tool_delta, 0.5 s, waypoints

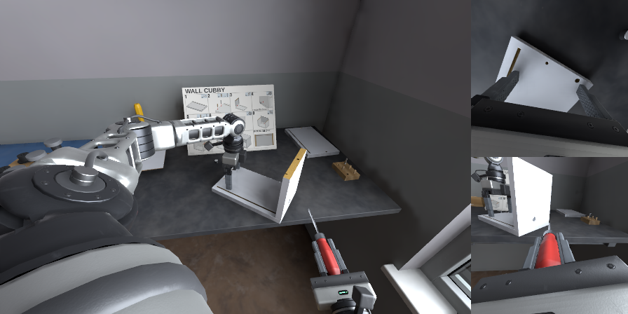R 222 460 258, -1 -3 100, 95 -30 0, 27. L -8 470 540, 0 100 0, 25 0 97, 109. Base. Head 49 36. Camera 1299, 0 58 82, 100 0 0

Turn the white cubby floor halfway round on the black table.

R500500501500500500490 L505453516500500444501 B500500500
